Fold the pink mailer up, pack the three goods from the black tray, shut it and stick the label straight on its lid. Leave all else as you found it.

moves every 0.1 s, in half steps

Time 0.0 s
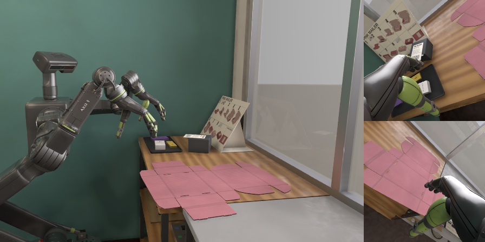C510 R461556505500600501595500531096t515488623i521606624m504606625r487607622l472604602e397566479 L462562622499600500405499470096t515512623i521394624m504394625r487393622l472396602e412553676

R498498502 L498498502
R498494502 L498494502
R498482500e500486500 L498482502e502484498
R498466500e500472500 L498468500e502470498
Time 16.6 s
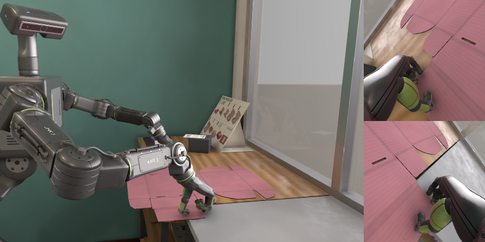C510 R512609467492600496589509545028t517518607i516577607m506544574r490540567l479539559e446553398 L486610586491600501401491506027t517482607i516423608m506456574r490460566l479461559e399552625

hold
L494506501
Li500501501
R494498499 L496498499500502502500t499505503i499496506
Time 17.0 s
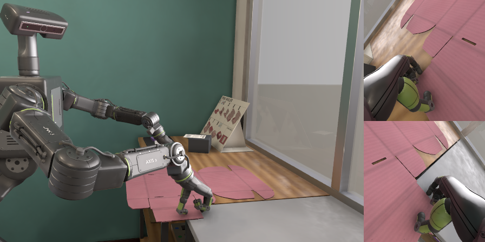C510 R511609466492600496589509545027t517518607i516576608m506544574r490540567l479539559e446553398 L486610586491600501401490506027t517482607i516423607m506456574r490460566l479461559e399552625

R483462508502498498500 L506466487500508502500t499509511i498485518
R469424522507496493500i500499501 L522434471498518500500t499513517i499486519
R436434539512490484500i500499500 L541438442497534496500t501510513i501493511
R402470553517486478500i500500499 L549464415497546494500i501500501
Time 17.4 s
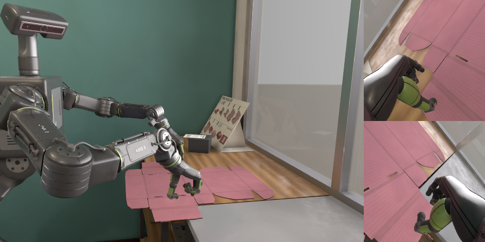C510 R501598473501600501587499550027t517518607i516576609m506544574r490540567l479539559e443550394 L492600576492600501404492525048t516496623i515410627m506456574r490460566l479461559e405550623

R385490561519484473500 L554480402497552494500t500501502e573502454
R383492562519484473500e469520482 L554482402497554494500t501501501e576498448
R383494562521484475500 L554484404497556494500t500501500
R387496563521484475500 L554484404497554494500t499501500
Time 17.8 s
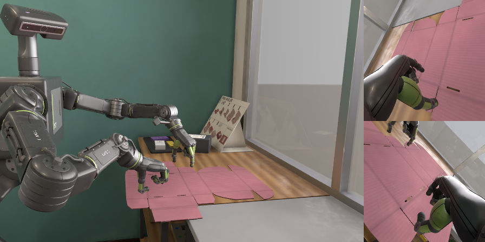C510 R477597488520597517578474557027t517518607i516576608m506544574r490540567l479539559e436555390 L504596555496600501422496562049t517497624i515409626m506456574r490460566l479461559e421550611

R397506572519486473500 L554486404497554494500t498501500
R407518579519492473500 L551492409497556494500
R406518581519502473500e462616567 L537518427499558494500t499500500
R403512575519510477500e450618579 L523542449499554496500
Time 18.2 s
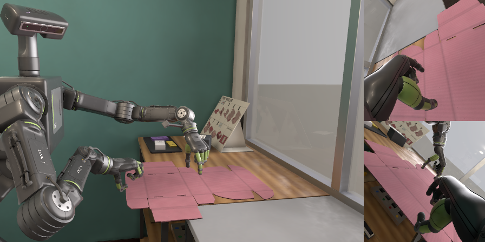C510 R457600505538588530569452554027t517518607i516576608m506544574r490540567l479539559e429576399 L513598536499600501455499589050t515497625i515409626m506456574r490460566l479461559e435550591

R436502547512510486500e461576556 L509534475500534498500
R478498515
hold
R502498500500500498500
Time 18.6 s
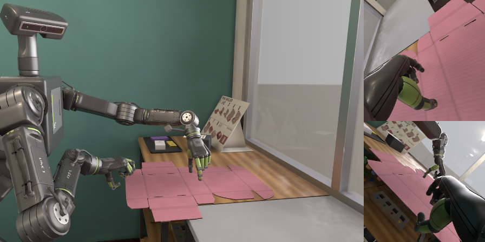C510 R452600509542585531569447550027t517518607i516576608m506544574r490540567l479539559e424585406 L514601534500600500464500593049t515497625i515409626m506456574r490460566l479461559e438551584

R500498500
hold
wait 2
L498498502
L496498503
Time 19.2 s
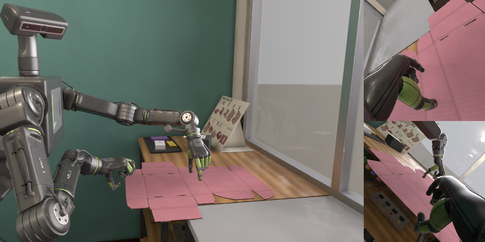C510 R452600509543585531568447550027t517518607i516576608m506544574r490540567l479539559e424585406 L514601534500600500463500593049t515497625i515409626m506456574r490460566l479461559e438551584

hold
hold
hold
R501518504502500498500 L498502500
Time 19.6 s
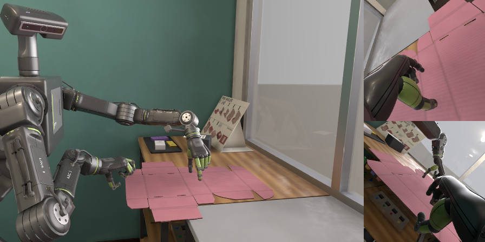C510 R452600509543585531568447550027t517518607i516576608m506544574r490540567l479539559e424585406 L514601534500600500463500593049t515497625i515409626m506456574r490460566l479461559e438551584

R501538508 L498508500
R505542509501500496500 L498510498
R511534509 L496510499
R522520511502500498500 L496510501
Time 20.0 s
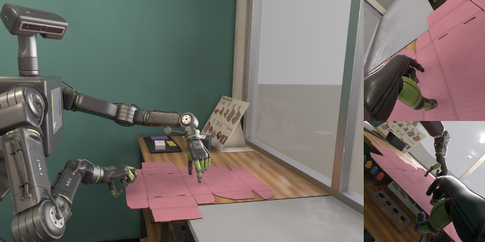C510 R453608511545583532567445550027t517518607i516576608m506544574r490540567l479539559e421587406 L514603534500600500463500593049t515497625i515409626m506456574r490460566l479461559e438553584

R530504512 L498510502
R534496514 L498510500
R532496512e524494511 L498510498500502500500
R519496508t499500500e517494508 L496512501
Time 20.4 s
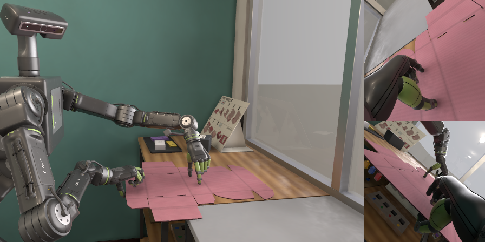C510 R461609514545583533567444549027t517517607i516576608m506544574r490540567l479539559e425586409 L514605534500600499464501593049t515497625i515410626m506456574r490460566l479461559e438553583

hold
hold
R504456501 Li501498500
R510414503t499501499
